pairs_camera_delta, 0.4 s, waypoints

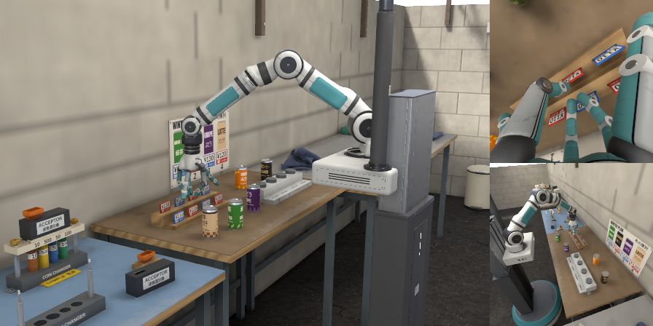R -194 109 2074, -1 98 22, -88 -11 47, 20, tips 0 -18 146, 112 -37 130, 11 15 146, -10 14 146, -112 -37 130. Base. Camera 656, 0 -98 -21

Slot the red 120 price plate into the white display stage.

position x=+0 y=+10 z=+2 grip=-16 thumb thumb_x=+0 thumb_y=+6 thumb_z=-3 index index_x=-1 index_y=+1 index_z=+0 middle middle_x=-3 middle_y=-5 middle_z=-3 ring ring_x=+3 ring_y=-5 ring_z=-3 little little_x=+1 little_y=+1 little_z=+0
